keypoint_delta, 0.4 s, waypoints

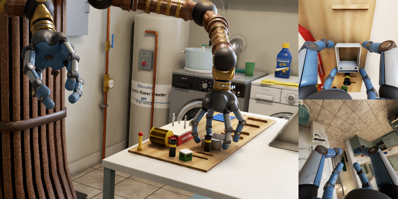R -201 219 1010, 34 67 -66, 65 -68 -35, 56, tips 0 -38 179, 38 0 179, 0 38 179, -38 0 179. L 269 459 1502, 0 100 0, 97 0 23, 124, tips 0 72 179, 71 0 179, 0 -72 179, -72 0 179. Base. Camera 498, 1 22 98, 100 -6 0

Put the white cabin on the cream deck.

R500500500503497498497503501t500500500i500500500m500500500r500500500 L500500500483500496517500504t500490500i491500500m500509500r509500500 B500500500
